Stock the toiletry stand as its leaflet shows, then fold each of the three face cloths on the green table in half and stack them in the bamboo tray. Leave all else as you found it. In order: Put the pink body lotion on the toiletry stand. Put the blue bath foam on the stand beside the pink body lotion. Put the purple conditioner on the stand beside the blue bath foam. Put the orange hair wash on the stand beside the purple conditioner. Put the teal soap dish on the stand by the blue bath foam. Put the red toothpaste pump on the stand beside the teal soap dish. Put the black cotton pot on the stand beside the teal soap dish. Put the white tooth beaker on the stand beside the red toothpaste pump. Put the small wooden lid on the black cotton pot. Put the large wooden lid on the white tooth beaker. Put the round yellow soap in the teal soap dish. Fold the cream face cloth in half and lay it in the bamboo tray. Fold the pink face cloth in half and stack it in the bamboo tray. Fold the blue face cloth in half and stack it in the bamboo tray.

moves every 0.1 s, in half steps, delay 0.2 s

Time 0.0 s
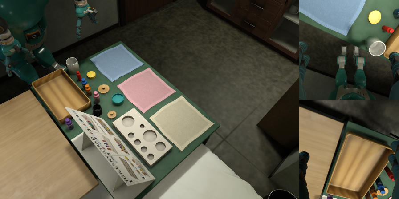C554 R346716451500600501541499591126t500425646i512574647m488574647e277655423 L421700507500600500458500409126t500575645i512426647m488426647e415655580

hold
L499502506
L496502519
L493504532
L491506543
L490508556
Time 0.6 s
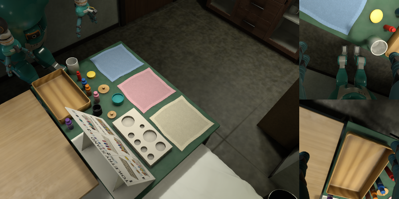C554 R346716451500600501541499591126t500425646i512574647m488574647e277655423 L420700511500600500458500409126t500575645i512426647m488426647e415655584

L486510567
L484510575
L484510582
L483512586
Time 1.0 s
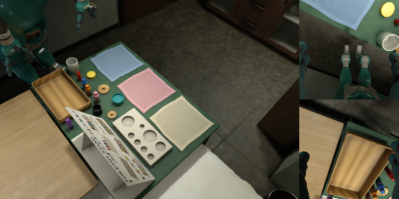C554 R346716451500600501541499591126t500425646i512574647m488574647e277656423 L418702524500600500458500409126t500575645i512426647m488426647e417656599

L483512588e485508588
L483512588e479508587
L483512586e476512583
L481512586e472516582
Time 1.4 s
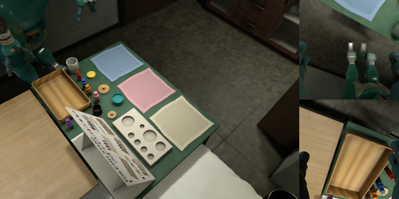C554 R346716451500600501541499591126t500425646i512574647m488574647e277656423 L414705543500600500458500409126t500575645i512426647m488426647e414658618

L483512586e468520583
L483512586e461522583
L483512586
L484510582
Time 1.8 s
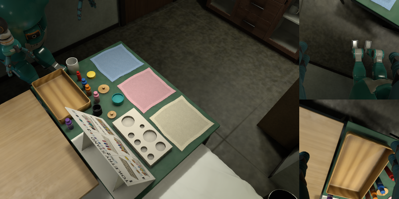C554 R346716451500600501541499591126t500425646i512574647m488574647e277656423 L411708562500600500458500409126t500575645i512426647m488426647e407663636

L486508573
L488508562
L489508552
L492506539
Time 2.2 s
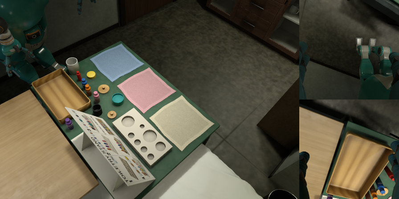C554 R346716451500600501541499591126t500425646i512574647m488574647e277656423 L408710578500600500458500409126t500575645i512426647m488426647e397668650

L494504528
L496502517
hold
L500500502
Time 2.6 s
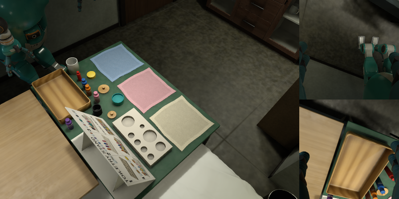C554 R346716451500600501541499591126t500425646i512574647m488574647e277656423 L406711584500600500458500409126t500575645i512426647m488426647e392671655

hold
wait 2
B501502500
B503505500
B504507500
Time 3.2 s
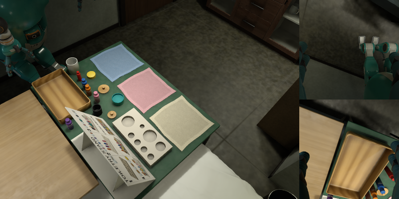C554 R346716451500600501541499591126t500425646i512574647m488574647e277656423 L407710585500600500458500409126t500575645i512426647m488426647e392671656

B505509500
B506511500
B508513500
B509515500
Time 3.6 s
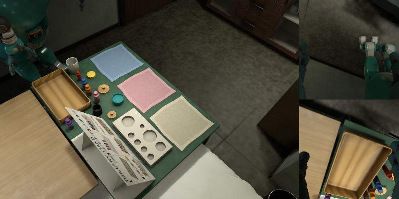C554 R350716454500600501541499591126t500425646i512574647m488574647e281656425 L410710587500600500458500409126t500575645i512426647m488426647e395671658

B510517500
B511519500
L500500500 B512521499
B514523499
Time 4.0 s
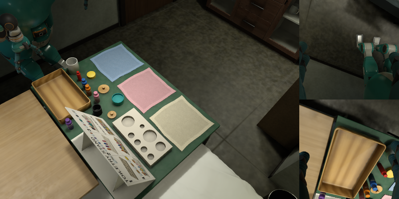C554 R357716458500600501541499591126t500425646i512574647m488574647e287656430 L417710592500600500458500409126t500575645i512426647m488426647e402671663

B515525500
B516526500
B516528500
B517529500
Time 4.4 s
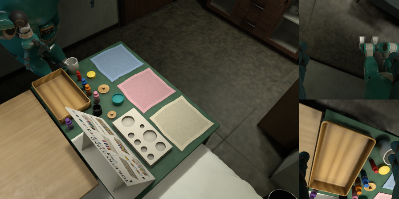C554 R367716465500600501541499591126t500425646i512574647m488574647e297656437 L427711599500600500458500409126t500575645i512426647m488426647e412671670

B518531500
B519533499
B520534499
B521535500
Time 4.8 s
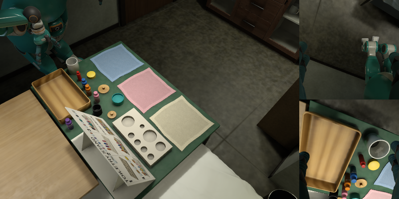C554 R379716474500600501541499591126t500425646i512574647m488574647e310656446 L440710607500600500458500409126t500575645i512426647m488426647e425671679

B521536500
B522537500
B522538499
B523539500
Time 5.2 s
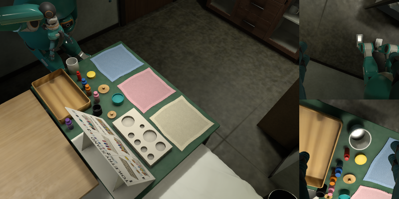C554 R394716484500600501541499591126t500425646i512574647m488574647e324656456 L454710618500600500458500409126t500575645i512426647m488426647e440671689

B523540500
B524540500
B524540499
B524541499
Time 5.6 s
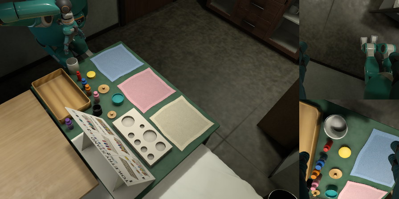C554 R410716496500600501541499591126t500425646i512574647m488574647e340656468 L470711629500600500458500409126t500575645i512426647m488426647e456671700

B524541499
B524541500
B524541500
B524541500
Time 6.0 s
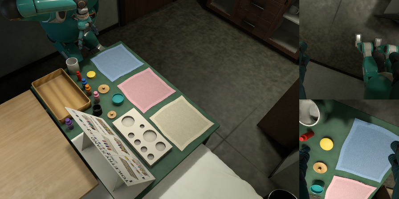C554 R426716507500600501541499591126t500425646i512574647m488574647e357656479 L487711640500600500458500409126t500575645i512426647m488426647e473671711

B524541500
B524541500
B523540499
B523539499
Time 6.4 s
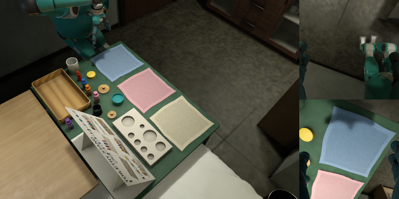C554 R443716519500600501541499591126t500425646i512574647m488574647e374656491 L504711652500600500458500409126t500575645i512426647m488426647e490671723

B522538499
B522538500
B522537500
B521536500
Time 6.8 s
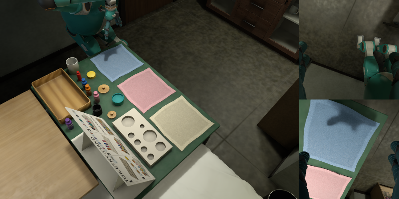C554 R459716530500600501542499591126t500425646i512574647m488574647e389656502 L520711663500600500457500410126t500575645i512426647m488426647e506671734

B520534500
B520533500
B519532499
B518531499
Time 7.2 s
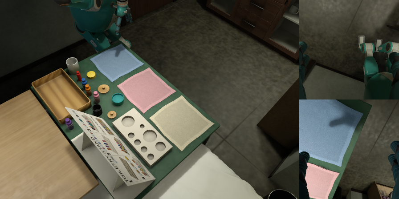C554 R473716540500600501542499591126t500425646i512574647m488574647e403656512 L534710673500600500457500410126t500575645i512426647m488426647e520671744

B517529500
B516527500
B515526500
B514524500
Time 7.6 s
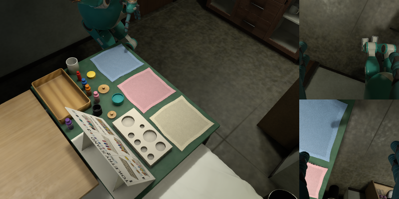C554 R485716548500600501542499591126t500425646i512574647m488574647e415656520 L546711681500600500457500410126t500575645i512426647m488426647e532671752

B513522500
B512520499
B511518499
B510516500
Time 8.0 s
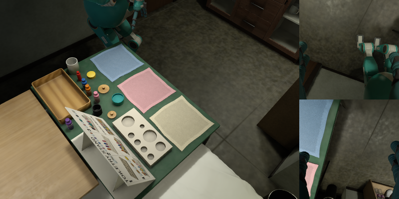C554 R494716554500600501542499591126t500425646i512574647m488574647e424656527 L556711687500600500457500410126t500575645i512426647m488426647e542671758

B508515500
B507513500
B506510500
B505508500
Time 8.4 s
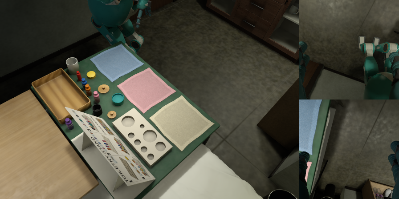C554 R500716559500600501542499591126t500425646i512574647m488574647e430656531 L562711691500600500457500410126t500575645i512426647m488426647e548671763

B503506500
B502503500
hold
B503501498
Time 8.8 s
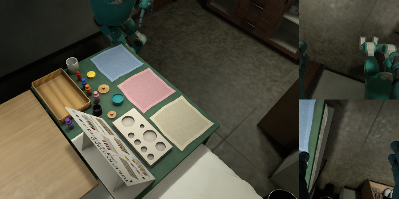C554 R503716560500600501542499591126t500425646i512574647m488574647e433656533 L564711693500600500457500410126t500575645i512426647m488426647e550671764

B507503494
B512504489
B517506484
B522507479
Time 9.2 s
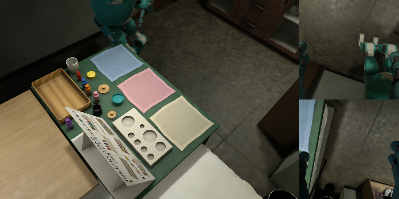C554 R504716559500600501543499590126t500425646i512574647m488574647e434656533 L567710691500600500456500410126t500575645i512426647m488426647e555671762

B527509475
B532510471
B536511467
B541512462
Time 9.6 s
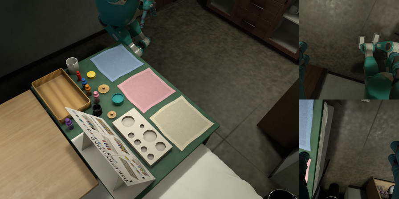C554 R508716555500600501550499587126t500425646i512574647m488574647e436656533 L581710682500600500449500414126t500575645i512426647m488426647e574671753

B545514458
B549515455
B552515452
B556516449
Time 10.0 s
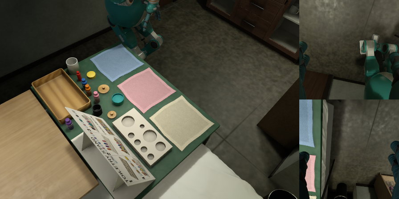C554 R514716546500600501560499580126t500425646i512574647m488574647e440656534 L602710663500600500439500421126t500575645i512426647m488426647e604671735

B559517446
B562518443
B564518441
B567519439
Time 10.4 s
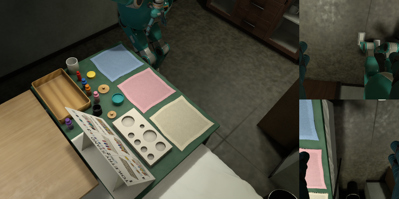C554 R521716534501600500572499569126t500425646i512574647m488574647e446656533 L627711635500600500427500431126t500575645i512426647m488426647e639671706

B569519437
B571519435
B572520434
B572520434
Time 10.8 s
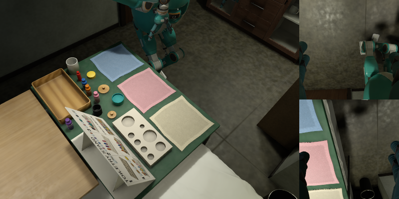C554 R526716518501600500584499555126t500425646i512574647m488574647e452656531 L649711598500600500416500446126t500575645i512426647m488426647e675671665

B572520434
B573520433
B573520433
B572520434
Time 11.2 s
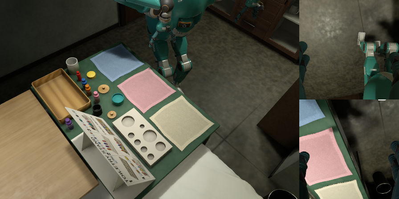C554 R528716501501600500593499537126t500425646i512574647m488574647e459656529 L664710555500600500407500464126t500575645i512426647m488426647e703671616

B571520435
B569519436
B568519438
B566518440
